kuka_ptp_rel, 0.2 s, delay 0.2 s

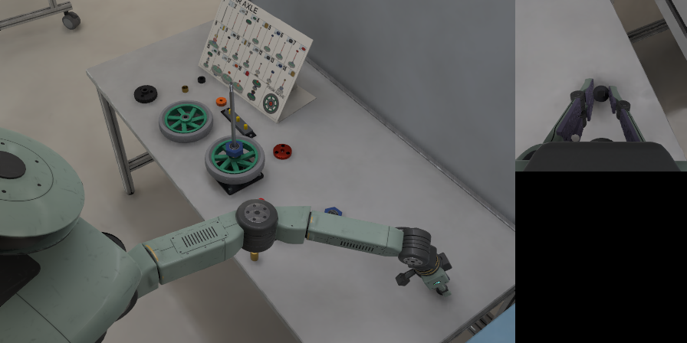R joints 17 84 89 49 109 60 151, 830 -533 34, 38 -32 -87, -66 -75 0, 25. Torso joints 606. Base. Camera -62 -613 1334, 53 40 -75, 60 -80 0

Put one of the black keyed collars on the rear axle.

PTP_REL {A1 -6.57, A2 1.60, A3 -0.26, A4 9.49, A5 1.84, A6 3.54, A7 -7.42}
GRIP(16.2)
SET_torso({t1 2.6})
